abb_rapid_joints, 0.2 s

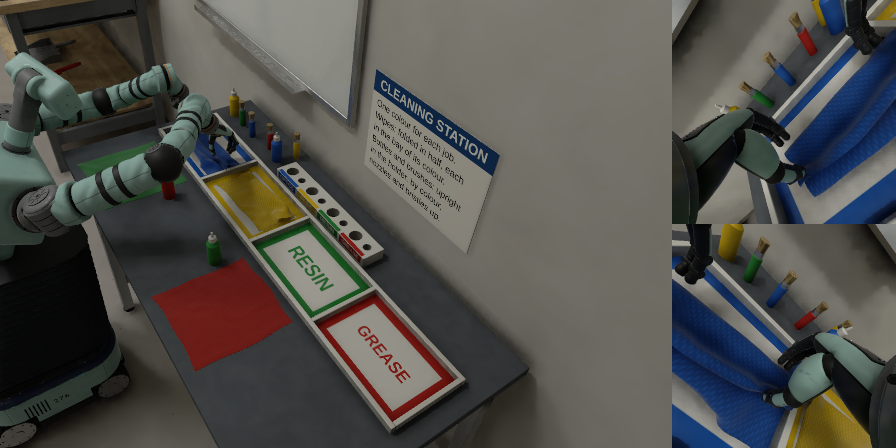R joints 138 58 -99 89 -114 77 -136, 695 -106 48, -10 6 -99, 99 -3 -10, 40, tips 12 13 105, 18 65 106, 3 65 105. L joints 103 35 -36 83 93 -130 95, 695 62 49, -10 0 -99, -99 4 10, 40, tips 13 -13 105, 17 -65 106, 3 -65 105. Torso joints 31. Base. Camera 95 -1402 1066, 47 56 -68, 80 -60 7
T_ROB_R: MoveAbsJ [137.6,58.1,-98.7,88.9,-114.3,76.8,-135.6], vmax, fine, tool0;
T_ROB_R: g_MoveTo 39.6;
T_ROB_R: Set_thumb [12.2,13.2,104.8];
T_ROB_R: Set_index [17.6,65.3,105.8];
T_ROB_R: Set_middle [3.3,65.5,105.4];
T_ROB_L: MoveAbsJ [102.8,35.2,-36.0,83.0,93.5,-129.9,95.4], vmax, fine, tool0;
T_ROB_L: g_MoveTo 39.7;
T_ROB_L: Set_thumb [12.7,-13.0,104.7];
T_ROB_L: Set_index [17.3,-65.2,105.6];
T_ROB_L: Set_middle [3.0,-65.3,105.3];
Set_torso [31.3];
Set_base [0.0,0.0,0.0];

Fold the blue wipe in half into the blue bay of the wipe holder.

T_ROB_R: MoveAbsJ [138.9,58.2,-98.7,88.0,-114.6,77.5,-136.1], vmax, fine, tool0;
T_ROB_R: g_MoveTo 39.9;
T_ROB_R: Set_thumb [12.4,13.7,104.8];
T_ROB_R: Set_index [17.6,65.4,105.7];
T_ROB_R: Set_middle [3.4,65.0,105.8];
T_ROB_L: MoveAbsJ [103.9,35.4,-35.5,82.8,92.7,-129.4,94.8], vmax, fine, tool0;
T_ROB_L: g_MoveTo 39.6;
T_ROB_L: Set_thumb [12.8,-13.1,104.7];
T_ROB_L: Set_index [17.3,-65.3,105.6];
T_ROB_L: Set_middle [3.1,-65.4,105.3];
